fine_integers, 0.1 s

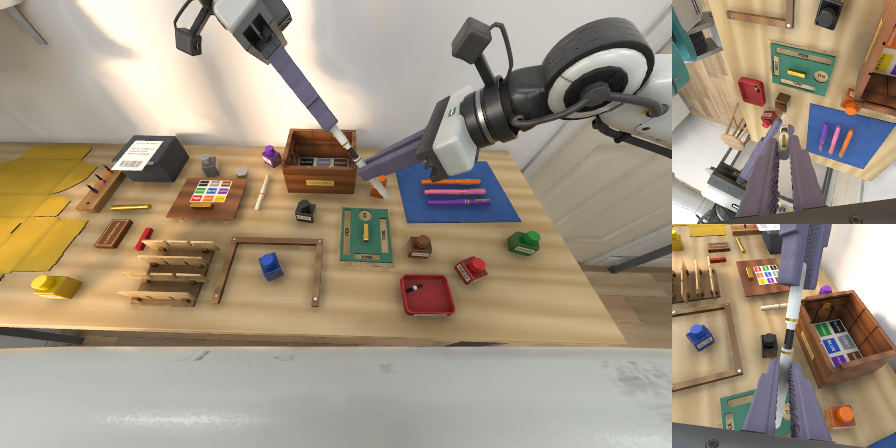R 442 -58 181, 30 64 -71, 90 -43 0, 12. L 476 14 252, -30 -64 -71, 89 7 -45, 13. Base. Head 0 56. Camera 141 0 453, 56 0 -83, 0 -100 0
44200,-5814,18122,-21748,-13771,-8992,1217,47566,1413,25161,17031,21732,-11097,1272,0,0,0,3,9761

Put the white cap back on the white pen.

44199,-5819,18124,-21747,-13771,-8993,19,47466,1113,24861,17031,21732,-11096,0,-5,0,-1,-16,9757
